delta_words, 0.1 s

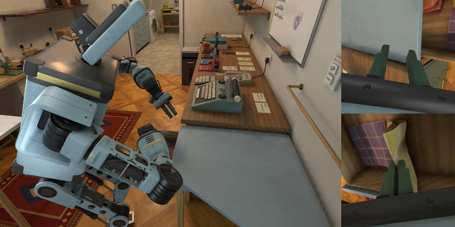R -114 743 783, 7 91 41, -16 41 -90, 4. L -11 601 912, 57 74 -35, -63 67 38, 30. Base. Camera 1459, -2 55 84, 100 4 0

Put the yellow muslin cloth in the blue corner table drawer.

R left 2 down 8 near 9 tipnear 2 close 3 L right 0 tipaway 0 B500500500
